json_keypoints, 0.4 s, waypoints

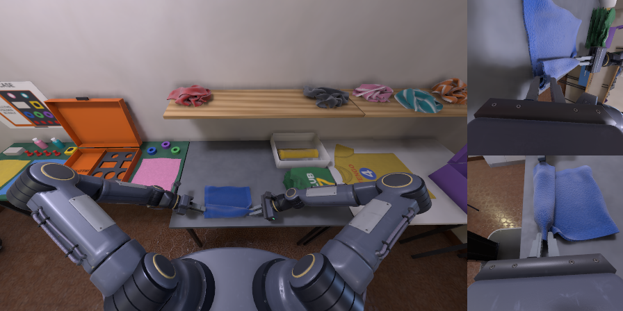R 354 -90 22, -1 75 -66, 100 1 0, 10. L 359 155 43, 0 -79 -62, -9 -61 79, 21. Base. Head 0 48. Camera 52 0 774, 67 0 -74, 0 -100 0
{"right": {"points": [355.2, -180.5, 101.0, 339.7, -90.2, 22.1, 369.2, -90.0, 22.1]}, "left": {"points": [359.2, 249.7, 117.1, 357.3, 142.6, 59.3, 360.8, 167.6, 27.2]}, "base": [0.0, 0.0, 0.000], "head": [0.002, 0.837]}

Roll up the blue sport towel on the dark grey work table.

{"right": {"points": [355.3, -181.0, 101.1, 342.0, -90.7, 22.2, 367.0, -90.5, 22.2]}, "left": {"points": [359.1, 275.4, 130.4, 356.8, 166.2, 75.3, 360.9, 195.5, 37.8]}, "base": [0.2, -0.1, 0.000], "head": [0.005, 0.836]}
